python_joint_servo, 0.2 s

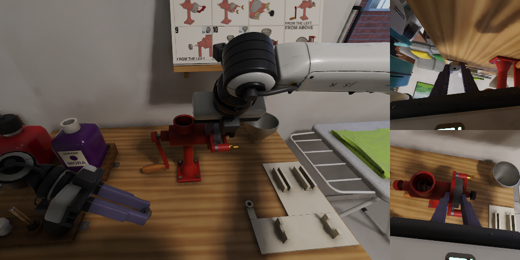R joints 108 33 -93 116 -108 87 -95, 512 -98 198, 57 -1 -82, -2 -100 0, 30. L joints 59 65 -73 112 -49 56 -53, 363 94 84, -15 -85 -51, 95 3 -33, 29. Torso joints 355. Base. Head -6 38. Camera 156 -8 479, 79 -8 -61, -10 -100 0
right.servo_j([1.888, 0.569, -1.615, 2.024, -1.884, 1.510, -1.654])
right.gripper.move(0.030)
left.servo_j([1.028, 1.134, -1.269, 1.957, -0.858, 0.983, -0.924])
left.gripper.move(0.029)
torso.move(0.355)
base.move(0.000, 0.000, 0.000)
head.move(-0.099, 0.660)

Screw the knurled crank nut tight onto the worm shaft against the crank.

right.servo_j([1.888, 0.572, -1.615, 2.025, -1.884, 1.510, -1.655])
right.gripper.move(0.000)
left.servo_j([0.971, 1.163, -1.234, 1.921, -0.703, 0.922, -0.879])
left.gripper.move(0.000)
head.move(-0.099, 0.662)
